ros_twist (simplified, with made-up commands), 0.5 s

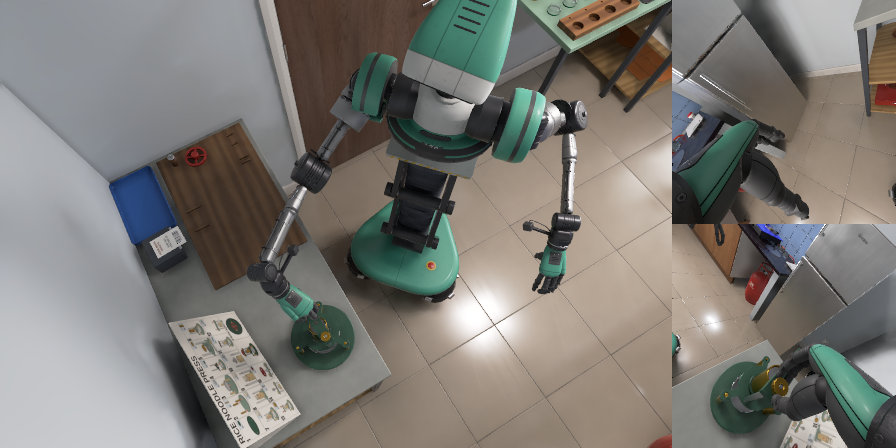R 617 -204 280, 0 0 -100, 28 96 0, 22, tips 14 29 125, 24 66 126, 6 65 126, -10 40 66, -21 39 59. L 226 441 121, -1 -1 -100, -98 -18 2, 96, tips 15 12 123, 21 -101 126, 4 -106 126, -13 -107 122, -28 -104 102. Base. Camera 837 48 1609, -35 -18 -92, -35 94 -5

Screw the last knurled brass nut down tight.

right_twist: {linear: {x: 0.001, y: 0.001, z: 0.000}, angular: {x: -0.02, y: -0.01, z: -1.55}}
right_gripper: {position: 0.005}
right_thumb: {thumb_x: 0.004, thumb_y: 0.026, thumb_z: -0.008}
right_index: {index_x: -0.001, index_y: -0.015, index_z: -0.003}
right_middle: {middle_x: 0.000, middle_y: -0.010, middle_z: -0.005}
right_ring: {ring_x: 0.000, ring_y: -0.002, ring_z: -0.008}
right_little: {little_x: 0.002, little_y: 0.001, little_z: -0.008}
left_twist: {linear: {x: 0.000, y: 0.000, z: 0.000}, angular: {x: 0.00, y: 0.00, z: 0.00}}
left_gripper: {position: 0.096}
left_thumb: {thumb_x: 0.000, thumb_y: 0.000, thumb_z: 0.000}
left_index: {index_x: 0.000, index_y: 0.000, index_z: 0.000}
left_middle: {middle_x: 0.000, middle_y: 0.000, middle_z: 0.000}
left_ring: {ring_x: 0.000, ring_y: 0.000, ring_z: 0.000}
left_little: {little_x: 0.000, little_y: 0.000, little_z: 0.000}
cmd_vel: {linear: {x: 0.000, y: 0.000}, angular: {z: 0.000}}
